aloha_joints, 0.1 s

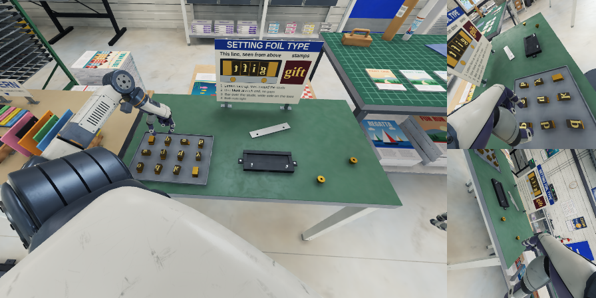R joints -5 55 15 124 75 -67 -47, 469 -340 208, 41 -11 -91, 48 87 10, 96, tips 15 -12 123, 21 106 124, 4 106 125, -13 107 122, -28 104 102. L joints -24 52 39 101 83 -89 -44, 342 516 122, -19 -1 -98, -80 58 15, 29, tips 15 -14 124, 16 -72 125, 6 -44 74, -10 -40 66, -21 -39 60. Torso joints 797. Base. Head 37 54. Camera 109 44 649, 47 36 -81, 60 -80 0
[-0.422, 0.914, 0.682, 1.765, 1.445, -1.551, -0.766, 0.30, 0.015, -0.014, 0.124, 0.016, -0.072, 0.125, 0.006, -0.044, 0.074, -0.010, -0.040, 0.066, -0.021, -0.039, 0.060, -0.095, 0.958, 0.264, 2.161, 1.301, -1.176, -0.818, 1.00, 0.015, -0.012, 0.123, 0.021, 0.106, 0.124, 0.004, 0.106, 0.125, -0.013, 0.107, 0.122, -0.028, 0.104, 0.102, 0.797, 0.000, 0.000, 0.000, 0.646, 0.938]

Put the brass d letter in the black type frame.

[-0.388, 0.889, 0.680, 1.684, 1.416, -1.515, -0.515, 0.19, 0.016, -0.027, 0.123, 0.017, -0.064, 0.124, 0.006, -0.044, 0.072, -0.010, -0.041, 0.064, -0.021, -0.040, 0.058, -0.097, 0.957, 0.265, 2.161, 1.302, -1.176, -0.819, 1.00, 0.015, -0.012, 0.123, 0.021, 0.106, 0.124, 0.004, 0.106, 0.125, -0.013, 0.107, 0.122, -0.028, 0.104, 0.102, 0.797, 0.000, 0.000, 0.000, 0.648, 0.935]
